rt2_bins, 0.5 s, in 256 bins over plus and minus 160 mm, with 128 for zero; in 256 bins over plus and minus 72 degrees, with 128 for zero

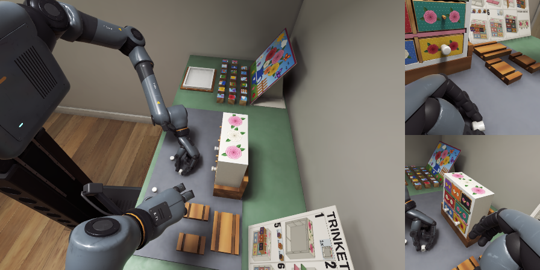R 453 -178 240, -20 37 -91, 88 48 1, 74, tips 17 1 124, 28 92 125, 6 92 125, -13 40 66. L 461 28 26, -33 -56 -76, -92 38 12, 4, tips 17 -30 124, 24 -56 125, 6 -44 70, -13 -40 62. Base. Camera 547 -357 719, -2 64 -77, 100 4 2

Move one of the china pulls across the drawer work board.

0 128 128 128 128 128 128 58 128 128 128 128 128 128 128 128 128 128 128 128 128 128 145 128 128 128 255 128 134 130 128 124 130 128 128 124 128 127 125 128 128 128
